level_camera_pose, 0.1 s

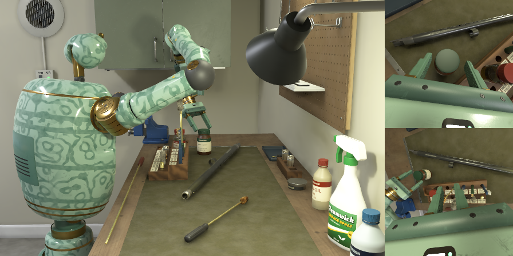R 4 175 1558, 27 93 25, 8 24 -97, 24. L 39 372 1813, 44 75 -50, -76 1 -65, 72. Base. Camera 1397, 0 20 98, 100 1 0
R501544640527593525508524403024 L510593703544575450424501435072 B500500500

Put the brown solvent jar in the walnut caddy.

L511595702544575450424501435072
